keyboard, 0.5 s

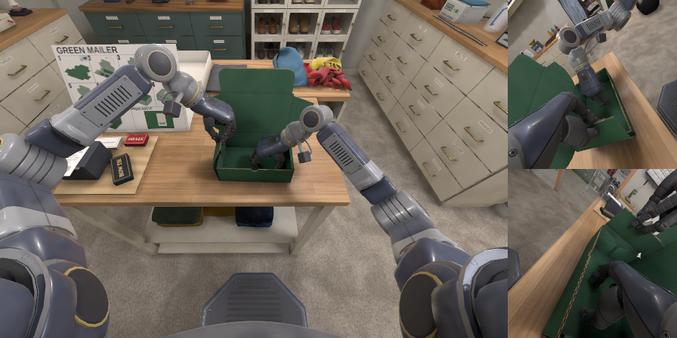R 46 525 389, 0 100 1, -100 0 10, 46, tips 15 15 124, 24 77 125, 6 75 125, -10 41 62, -22 39 56. L -94 398 396, -6 100 -2, -98 -6 -18, 0, tips 13 -38 124, 23 -50 126, 5 -53 125, -10 -41 56, -22 -41 51. Base. Head 0 54. Camera 541, 0 81 59, 100 0 0

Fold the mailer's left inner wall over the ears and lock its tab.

R> x15 thumb 0 1 0 little 0 1 -1 L> a10 r26 w2 l2 z8 thumb -3 23 6 index 2 -16 4 middle 0 -12 3 ring 0 0 1 little 0 0 1
